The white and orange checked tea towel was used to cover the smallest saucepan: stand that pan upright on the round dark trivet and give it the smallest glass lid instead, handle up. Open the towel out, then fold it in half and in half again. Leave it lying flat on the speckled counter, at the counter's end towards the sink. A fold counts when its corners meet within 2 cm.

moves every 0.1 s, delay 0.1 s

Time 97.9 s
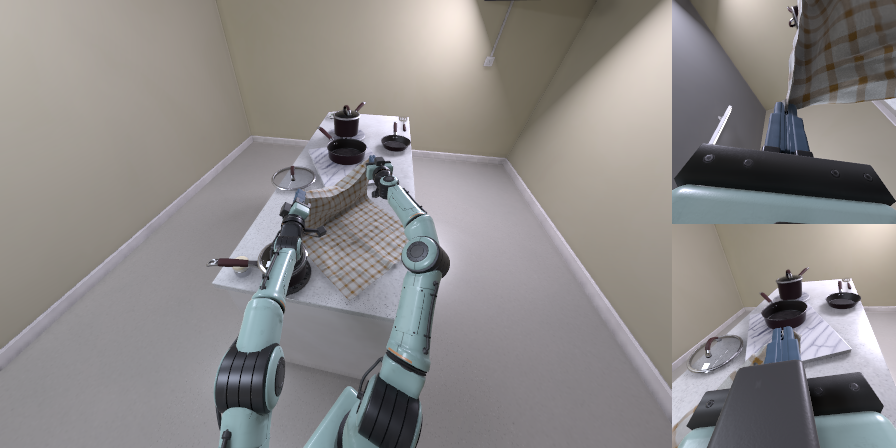C543 R538610466486509599599496515002e552604333 L469611405506500600445583503002e463600272

R518517480486491495500 L517517481478507501500
R518518480486492496500 L517518481478508501500
R517519480486492495500e506490491 L517518480478508501500
R518521478486492495500 L518520478478508500500
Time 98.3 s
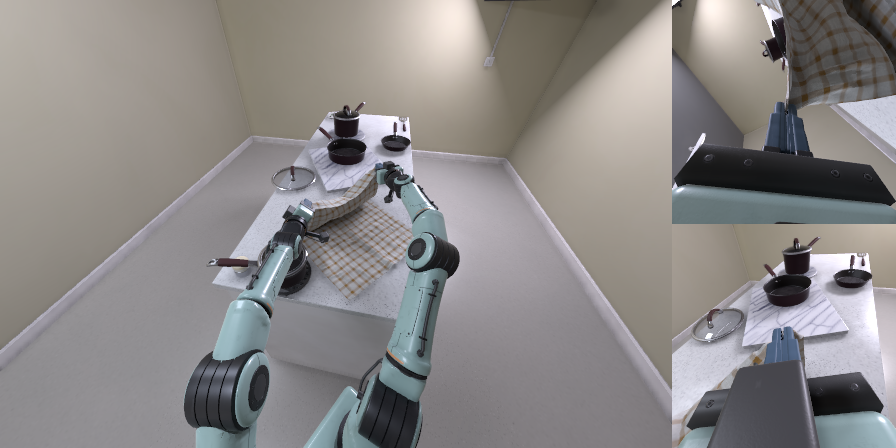C543 R543615460478524595597494524002e551598330 L474616400513523597444582489002e459595269

R520522476486492495500 L520521476478507500500
R523525473486492495500e518498489 L523524473478507501500
R524527471486492495500e521501489 L524527471478506501500
R526529469487492495500e523502488 L526528469478506501500
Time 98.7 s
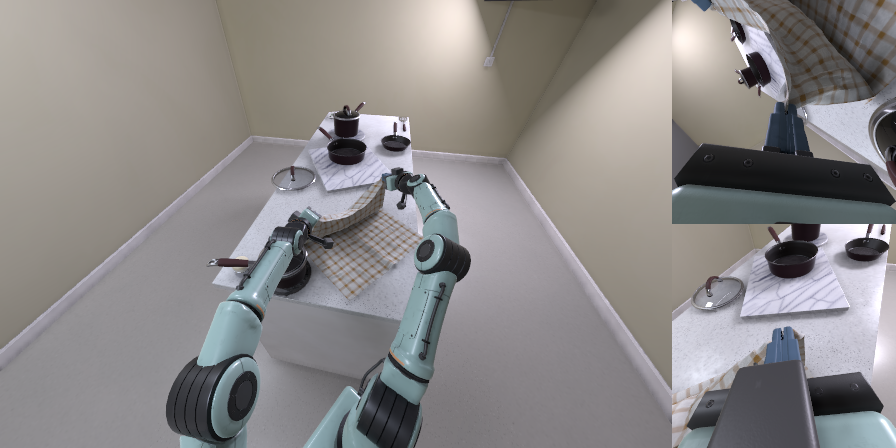C543 R550623451471540587594493534002e555596327 L481624391521546586441576473002e456592267

R526529469487493495500e521503488 L526529469478506501500
R525528469487493495500e520504489 L526528469479506502500
R522526472488494495500e518506491 L522525472482506502500
R515517482 L515517481488504501500
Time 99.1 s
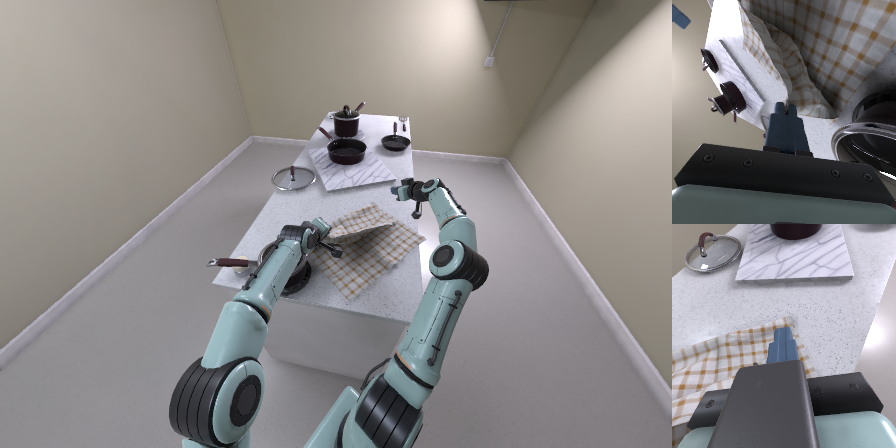C543 R559634440467556576590494544000e564597322 L491634379525568568437565458002e459590266

hold
R501501498499499500500
hold
R500500500
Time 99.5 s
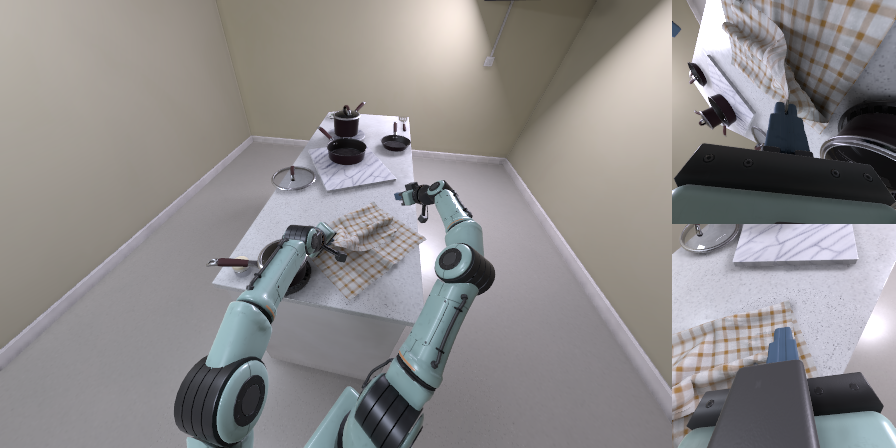C543 R561636437466559573589494546000e566598321 L492636377527572564436563456002e460591266

hold
R500500500 L500500500
hold
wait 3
R501503499498502500506
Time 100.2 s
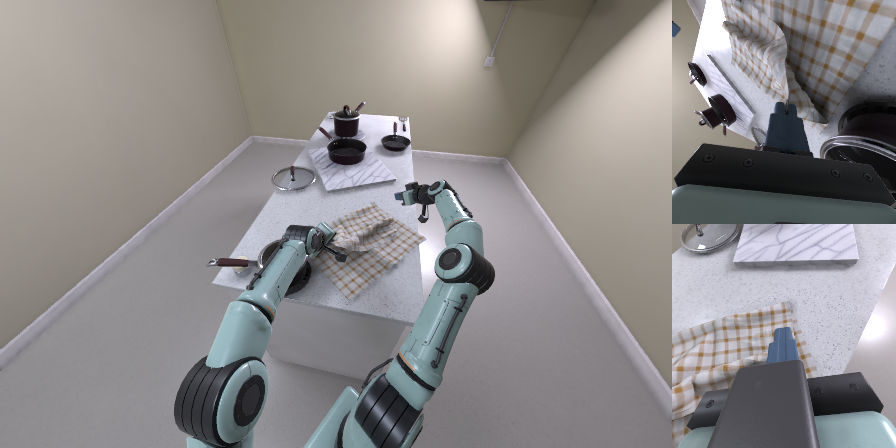C543 R561636437466559573589494546000e566598321 L492636377527572564436563456002e460591266

R502506498496505500510
R503512497493509499500e495495499
R504517496490512499506e493494500
R505521494488514499500e491495502
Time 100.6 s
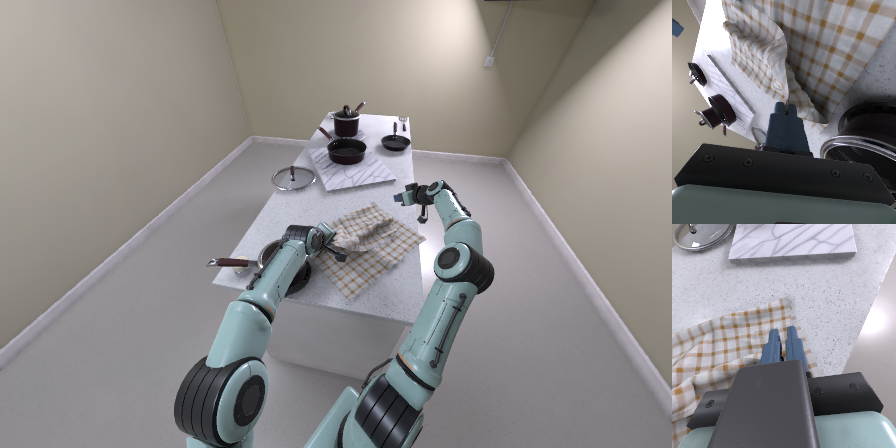C543 R562638437471563572592496540016e565597321 L492636377527572564436563456002e460591266

R505523494487516499508e489495505
R505523494486516498500e488497506
R505523494486517498507e488500509
R506523494486517499500e488504510
